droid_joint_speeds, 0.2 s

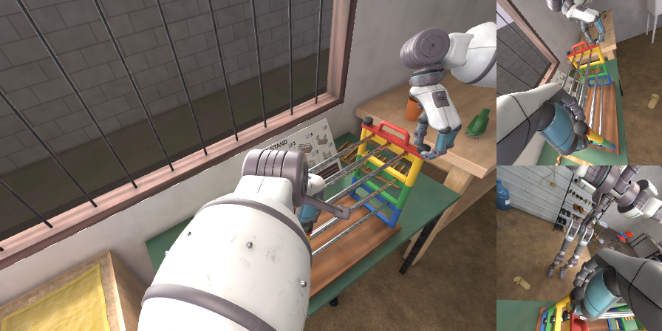R joints 98 45 -79 92 118 -107 -103, 622 -210 417, 8 -3 -100, -91 40 -9, 27, tips 21 32 154, 33 79 155, 9 79 155. L joints 122 61 -109 113 102 -53 -9, 624 212 417, -5 7 -100, -55 83 9, 27, tips 21 -32 153, 34 -80 155, 9 -79 155. Torso joints 542. Base. Camera 364 445 918, 68 -31 -67, -51 -85 -13

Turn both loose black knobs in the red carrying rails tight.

[-0.02, 0.05, 0.03, 0.02, 0.03, 0.13, 0.19, 0.91, 0.001, 0.034, -0.007, 0.001, 0.008, -0.004, 0.000, 0.009, -0.004, -0.07, -0.02, 0.06, -0.07, 0.18, -0.06, -0.37, 0.80, -0.001, -0.008, -0.002, -0.004, -0.013, -0.001, 0.000, 0.009, 0.000, 0.000, 0.000, 0.000, 0.00]
